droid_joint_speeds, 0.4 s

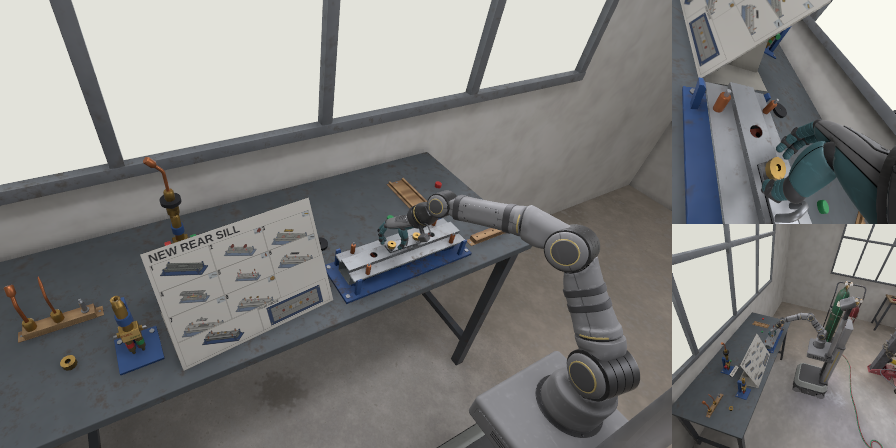R joints 10 39 28 75 -3 35 -24, 621 138 99, 0 0 -100, 84 54 0, 38, tips 12 14 104, 20 64 105, 5 64 106. Torso joints 456. Base. Camera -41 746 960, 63 -39 -67, -48 -88 7

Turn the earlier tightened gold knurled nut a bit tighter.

[0.00, 0.01, 0.00, 0.00, 0.00, 0.00, 0.00, 0.55, 0.001, 0.005, 0.001, 0.000, -0.005, -0.001, 0.001, -0.006, 0.002, 0.000, 0.000, 0.000, 0.000]
